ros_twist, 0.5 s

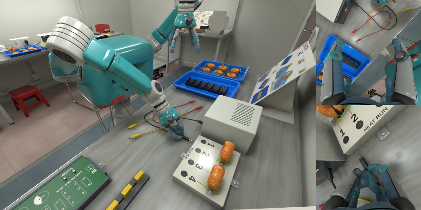R 559 -75 11, 61 13 -78, -76 -18 -63, 0, tips 0 15 99, 7 0 122, 0 -15 77, -9 0 122. L 402 118 294, 0 0 -100, 0 -100 0, 126, tips 0 73 123, 73 0 123, 0 -73 123, -73 0 123. Base. Camera 798 -442 469, -58 58 -58, 72 69 -2

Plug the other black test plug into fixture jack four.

right_twist: {linear: {x: 0.000, y: -0.001, z: 0.019}, angular: {x: -0.01, y: 0.01, z: 0.02}}
right_gripper: {position: 0.000}
right_thumb: {thumb_x: 0.000, thumb_y: 0.000, thumb_z: 0.000}
right_index: {index_x: 0.000, index_y: 0.000, index_z: 0.000}
right_middle: {middle_x: 0.000, middle_y: 0.000, middle_z: 0.000}
right_ring: {ring_x: 0.000, ring_y: 0.000, ring_z: 0.000}
left_twist: {linear: {x: 0.000, y: 0.000, z: 0.000}, angular: {x: 0.00, y: 0.00, z: 0.00}}
left_gripper: {position: 0.126}
left_thumb: {thumb_x: 0.000, thumb_y: 0.000, thumb_z: 0.000}
left_index: {index_x: 0.000, index_y: 0.000, index_z: 0.000}
left_middle: {middle_x: 0.000, middle_y: 0.000, middle_z: 0.000}
left_ring: {ring_x: 0.000, ring_y: 0.000, ring_z: 0.000}
cmd_vel: {linear: {x: 0.000, y: 0.000}, angular: {z: 0.000}}
